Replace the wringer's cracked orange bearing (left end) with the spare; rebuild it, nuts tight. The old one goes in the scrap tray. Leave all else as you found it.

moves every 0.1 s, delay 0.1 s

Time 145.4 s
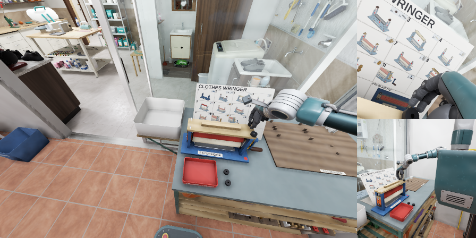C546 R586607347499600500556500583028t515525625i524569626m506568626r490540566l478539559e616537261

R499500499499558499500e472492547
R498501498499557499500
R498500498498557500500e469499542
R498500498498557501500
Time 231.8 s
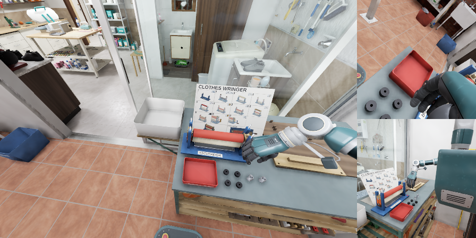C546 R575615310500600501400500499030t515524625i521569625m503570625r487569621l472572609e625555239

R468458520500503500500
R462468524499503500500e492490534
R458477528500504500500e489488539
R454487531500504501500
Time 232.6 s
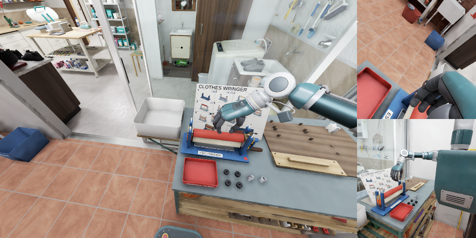C546 R543597332500600500400500508030t515524625i521569625m503570625r487569621l472572609e613548270

R452499531501503501500e470494542
R453500530501503500500e470495537
R456502529501503500500e468499535
R466507523e474502526
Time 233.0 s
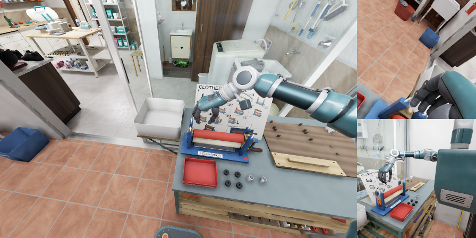C546 R524597345500600500401500512030t515524625i521569625m503570625r487569621l472572609e600546287

R478514514501502501500
R489525506
R496535501500501500500
R498538499
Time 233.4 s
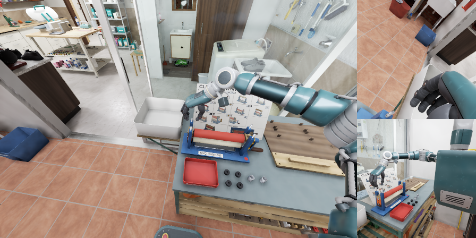C546 R516604351500600500401500514030t515524625i521569625m503570625r487569621l472572609e596550291

R498532499
R499524500e499509501
R499518499
R499511499
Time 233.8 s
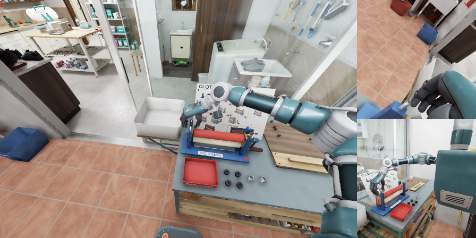C546 R516617351500600500401500514030t515524625i521569625m503569625r487569621l472572609e595555292

hold
hold
hold
hold
Rt500504500i500497500m501497500r500497500l500497500
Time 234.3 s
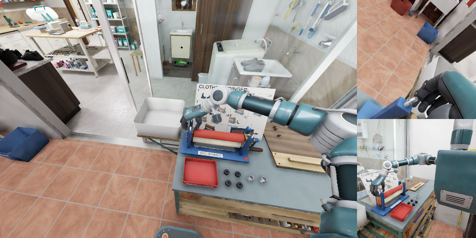C546 R516619351500600500401500514030t515524625i521569625m503570625r487569621l472572609e595556292

Rt500506500i500495500m501496500r500495500l500495500
Rm500496500l500495500
Rt500505500i500495500m500496500r500495500l500495500
Rt500504500i500495500m500496500r500495500l500495500
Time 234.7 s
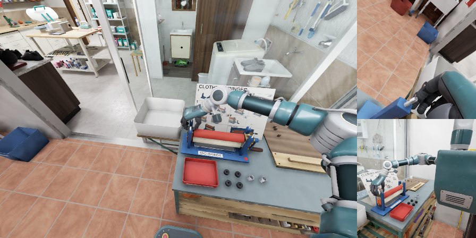C546 R516619351500600500401500514019t515530625i521564625m504565625r487564621l472566609e595556292

Rt500505500i500495500m500496500l500495500
Rt500505500i500495500m500496500r500495500l500495500
Rt500505500i500495500m500496500r500495500l500494500
Rt500500499i500495500m500496500r501500500l500494500
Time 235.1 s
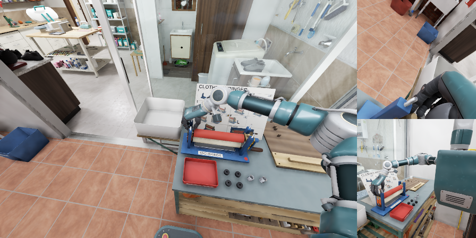C546 R516619351500600500401500514010t515534625i521558626m504560625r487560622l472560609e595556292

Rt500500499i500494500m500495500
Ri500500499m500495500l501500500
Rm500495500
Rm500498500
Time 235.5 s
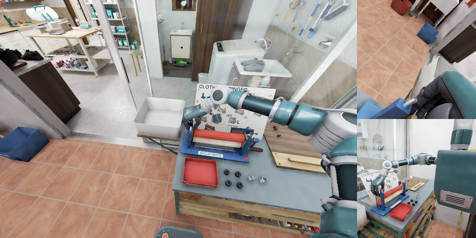C546 R516619351500600500401500514008t515533624i521556625m504555626r488561622l472559610e595556292

Rt500505499i500495500m500500499l500498499
Rt500510497i499492499m500499499r500499500
Rt501513496i499490498m500498498
R499498499m500497498r500498499
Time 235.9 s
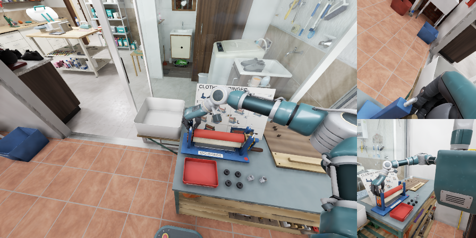C546 R516619351500600500401500514005t515535624i521554626m504556625r488560622l472559609e595556292

R499494499m500496498
R499488499
R500482499
R500479499t501509497m501497499r499500500
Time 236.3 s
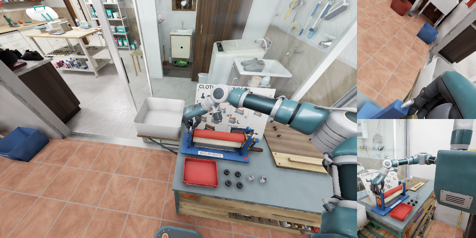C546 R516615351500600500401500514004t515535624i521554626m504555625r488560621l472557609e595554292

R499473499t501507498i500494498
R498467499
R499464498t500507498m500497499e501483498
R500465498e501481497
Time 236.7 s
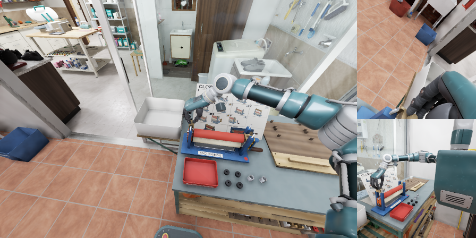C546 R516602351500600500401500515005t515535624i522554626m504555625r487560621l472557609e596549291

R502470496
R508476493
R522485485
R536493479
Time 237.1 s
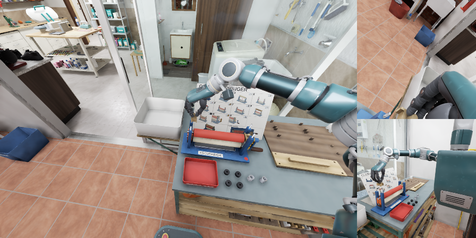C546 R521592348500600500401500515004t515535624i522554626m504556625r487560621l472557609e600544287

R545498473e532503465
R547499471e532502460
R547500471t501507498i499494497
R547501471t501509497i499493497
